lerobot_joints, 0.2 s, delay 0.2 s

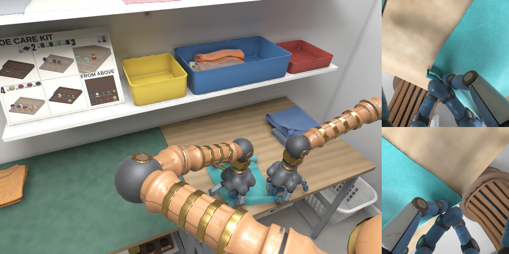R joints 32 86 -114 116 74 -68 -82, 540 -41 42, 1 5 -100, -99 16 0, 1, tips 0 -6 176, 139 0 161, 0 15 177, 22 0 137. L joints 40 87 -114 112 79 -66 -114, 587 123 42, -1 -5 -100, 99 -16 0, 2, tips 0 5 175, 140 0 161, 0 -17 178, 23 0 138. Torso joints 346. Base. Camera 85 512 920, 72 -27 -64, -35 -94 1
{"right_j1.pos": 31.6, "right_j2.pos": 85.6, "right_j3.pos": -113.9, "right_j4.pos": 116.3, "right_j5.pos": 73.8, "right_j6.pos": -67.7, "right_j7.pos": -82.5, "right_grip.pos": 1, "right_thumb_x.pos": 0.0, "right_thumb_y.pos": -6.3, "right_thumb_z.pos": 175.9, "right_index_x.pos": 138.6, "right_index_y.pos": -0.2, "right_index_z.pos": 161.3, "right_middle_x.pos": -0.2, "right_middle_y.pos": 14.5, "right_middle_z.pos": 176.9, "right_ring_x.pos": 22.2, "right_ring_y.pos": -0.2, "right_ring_z.pos": 137.3, "left_j1.pos": 39.6, "left_j2.pos": 87.2, "left_j3.pos": -114.2, "left_j4.pos": 112.0, "left_j5.pos": 78.6, "left_j6.pos": -66.1, "left_j7.pos": -114.0, "left_grip.pos": 1, "left_thumb_x.pos": 0.0, "left_thumb_y.pos": 5.1, "left_thumb_z.pos": 175.3, "left_index_x.pos": 139.7, "left_index_y.pos": 0.0, "left_index_z.pos": 161.0, "left_middle_x.pos": 0.1, "left_middle_y.pos": -16.8, "left_middle_z.pos": 177.7, "left_ring_x.pos": 22.8, "left_ring_y.pos": 0.1, "left_ring_z.pos": 137.5, "t1.pos": 346.3, "forward.pos": 0.0, "left.pos": 0.0, "turn_left.pos": 0.0}

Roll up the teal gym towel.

{"right_j1.pos": 32.0, "right_j2.pos": 85.6, "right_j3.pos": -114.1, "right_j4.pos": 118.4, "right_j5.pos": 73.0, "right_j6.pos": -68.2, "right_j7.pos": -80.7, "right_grip.pos": 0, "right_thumb_x.pos": 0.0, "right_thumb_y.pos": 5.3, "right_thumb_z.pos": 168.4, "right_index_x.pos": 139.7, "right_index_y.pos": -0.2, "right_index_z.pos": 160.3, "right_middle_x.pos": 0.0, "right_middle_y.pos": 2.4, "right_middle_z.pos": 170.5, "right_ring_x.pos": 22.1, "right_ring_y.pos": -0.2, "right_ring_z.pos": 137.5, "left_j1.pos": 39.3, "left_j2.pos": 87.2, "left_j3.pos": -114.0, "left_j4.pos": 112.1, "left_j5.pos": 78.8, "left_j6.pos": -66.3, "left_j7.pos": -114.2, "left_grip.pos": 0, "left_thumb_x.pos": 0.0, "left_thumb_y.pos": -4.7, "left_thumb_z.pos": 169.1, "left_index_x.pos": 139.8, "left_index_y.pos": 0.0, "left_index_z.pos": 161.2, "left_middle_x.pos": 0.4, "left_middle_y.pos": -4.7, "left_middle_z.pos": 171.5, "left_ring_x.pos": 22.6, "left_ring_y.pos": 0.1, "left_ring_z.pos": 137.8, "t1.pos": 346.3, "forward.pos": 0.0, "left.pos": 0.1, "turn_left.pos": 0.0}
